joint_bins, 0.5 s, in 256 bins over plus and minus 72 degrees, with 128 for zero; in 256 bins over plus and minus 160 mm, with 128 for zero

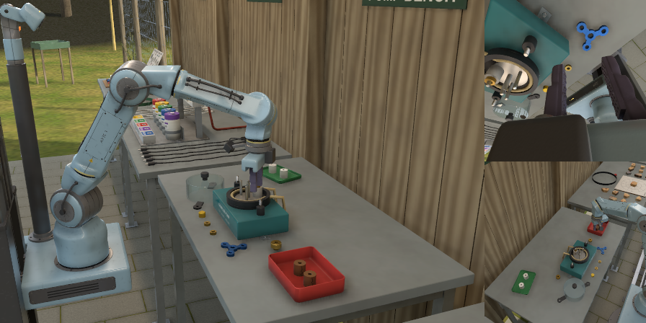R joints 37 26 16 85 -31 83 -5, 531 -227 189, 0 0 -100, -62 -79 0, 36. Torso joints 395. Base. Camera 98 -1399 671, 30 90 -32, 95 -32 -1

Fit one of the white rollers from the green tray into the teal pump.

128 128 128 128 128 128 128 128 128 128 225 128
